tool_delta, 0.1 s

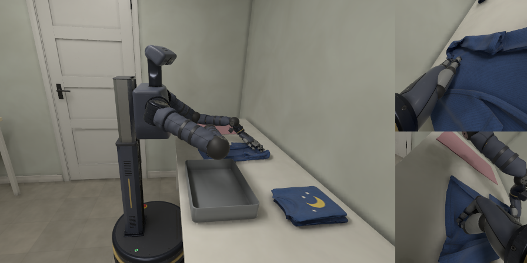R 86 577 1158, 1 100 1, 19 -1 98, 0, tips 10 44 123, 17 48 125, 7 45 63, -10 43 56, -22 42 51. L 363 608 1278, 8 100 -4, -85 9 51, 30, tips 56 -104 75, 27 -143 97, 4 -153 102, -17 -145 97, -40 -123 85. Base. Camera 592, 1 35 94, 100 -4 0

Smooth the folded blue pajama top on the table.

R499499502500500500500t509528486i506472484m500500500r500500500l500500500 L490488502501500500501t500500500i500500500m500500500 B500500500
